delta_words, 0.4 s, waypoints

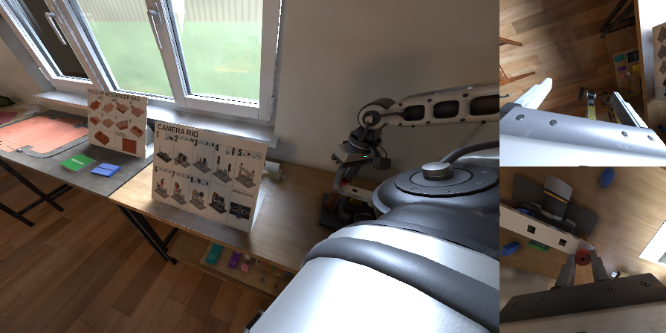R 289 368 362, 0 100 0, -97 0 -23, 27. L -442 200 4, -9 99 12, 77 0 64, 110. Base. Head -40 41. Camera 538, 0 66 75, 100 0 0

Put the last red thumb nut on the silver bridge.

R down 4 close 3 B500500500
